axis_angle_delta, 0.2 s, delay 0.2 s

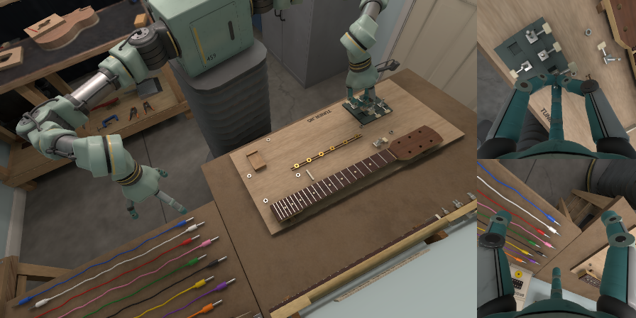R 418 -422 168, 1 0 -100, 0 100 0, 142, tips 0 -82 147, 71 41 147, -71 41 147. L 482 331 92, 27 19 -94, 96 -17 24, 3, tips 0 8 146, 9 -5 146, -9 -5 146. Base. Camera 795 -282 739, -51 17 -84, 53 83 -16

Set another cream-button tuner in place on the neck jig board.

right position: 0.1 0.0 -0.1; rotation: 0.81 0.58 0.06 0.1
left position: 0.1 0.5 -2.5; rotation: 0.39 -0.66 0.65 0.8; gripper: 0.0; thumb: 0.0 -0.6 -0.3; index: -0.7 0.4 -0.4; middle: 0.7 0.4 -0.4
base: 0.0 0.0 0.0
